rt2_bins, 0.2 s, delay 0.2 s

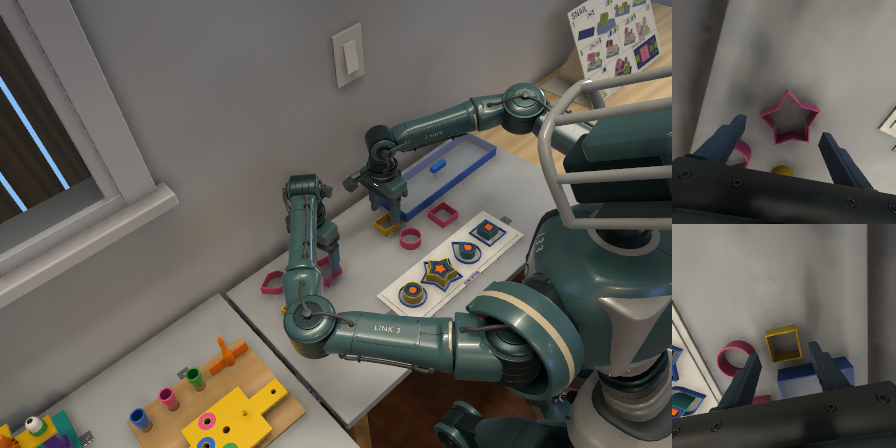R 527 30 59, -1 0 -100, 100 -1 -1, 58. L 535 237 58, 0 0 -100, -98 -20 0, 89. Base. Camera -140 649 963, 57 -40 -71, -66 -75 -10

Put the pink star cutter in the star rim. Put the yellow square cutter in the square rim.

0 128 128 126 128 128 128 120 128 128 126 128 128 128 49 128 128 128
